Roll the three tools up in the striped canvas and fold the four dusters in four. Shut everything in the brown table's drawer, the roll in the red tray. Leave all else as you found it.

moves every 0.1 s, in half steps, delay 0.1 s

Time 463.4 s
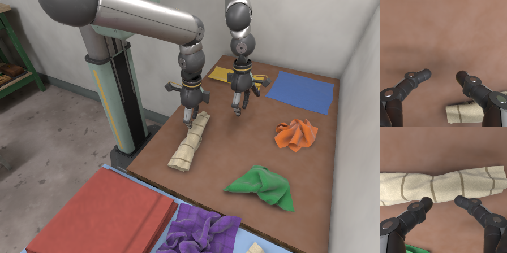C544 R497635393501600502536498593030t500475645i523603629m500523646r477602629e442528358 L542636407509598484442492419034t500527645i523397629m500475647r477398629e532535488

R478498431e461516485 L480500464493504498500
R486498454498498501500e470522487 L485498475
R492498477 L495498489
L498498499498500501500
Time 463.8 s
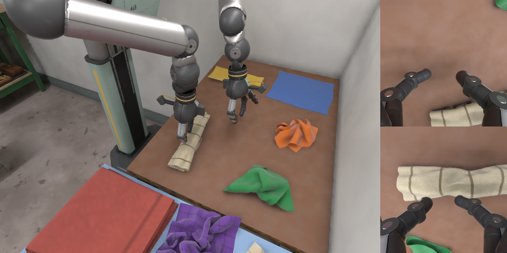C544 R493635377500600501533499594030t500475645i523603629m500523646r477602629e431531354 L537636398510597480440490421034t500527645i523397629m500475647r477398629e528537483

hold
R501498504
hold
hold
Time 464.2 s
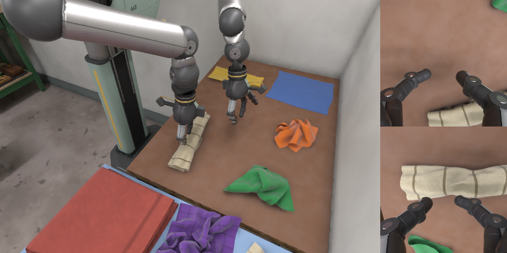C544 R493635376500600500533500594030t500475645i523603629m500523646r477602629e431531354 L537636398510597479440489421034t500527645i523397629m500475647r477398629e527537482

hold
R499498504
hold
hold
